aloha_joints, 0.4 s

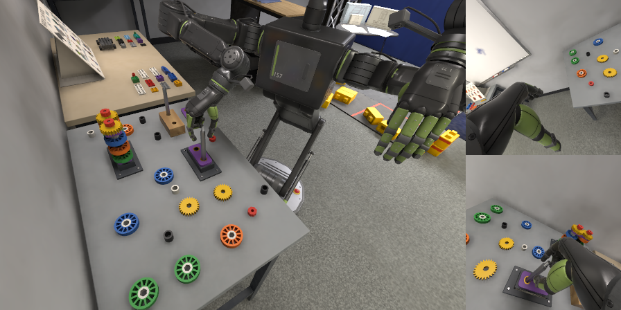R joints 107 28 -100 112 -118 91 -63, 505 -82 140, 14 11 -98, 87 -49 7, 19, tips 15 23 124, 15 71 126, 6 43 72, -10 41 64, -21 39 59. L joints 117 71 -75 112 89 -97 40, 418 328 308, 0 0 -100, -100 0 0, 96, tips 15 12 123, 21 -106 124, 4 -106 125, -13 -107 122, -28 -104 102. Torso joints 338. Base. Camera 874 250 565, -60 -36 -71, -57 82 7
[2.046, 1.245, -1.304, 1.950, 1.562, -1.689, 0.698, 1.00, 0.015, 0.012, 0.123, 0.021, -0.106, 0.124, 0.004, -0.106, 0.125, -0.013, -0.107, 0.122, -0.028, -0.104, 0.102, 1.870, 0.493, -1.754, 1.963, -2.062, 1.584, -1.097, 0.20, 0.015, 0.023, 0.124, 0.015, 0.071, 0.126, 0.006, 0.043, 0.072, -0.010, 0.041, 0.064, -0.021, 0.039, 0.059, 0.338, 0.000, 0.000, 0.000]

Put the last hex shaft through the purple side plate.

[2.046, 1.244, -1.304, 1.950, 1.562, -1.690, 0.699, 1.00, 0.015, 0.012, 0.123, 0.021, -0.106, 0.124, 0.004, -0.106, 0.125, -0.013, -0.107, 0.122, -0.028, -0.104, 0.102, 1.963, 0.509, -1.682, 1.934, -1.947, 1.651, -1.162, 0.19, 0.015, 0.023, 0.124, 0.015, 0.070, 0.126, 0.006, 0.043, 0.074, -0.010, 0.041, 0.065, -0.021, 0.039, 0.060, 0.338, 0.000, 0.000, 0.000]
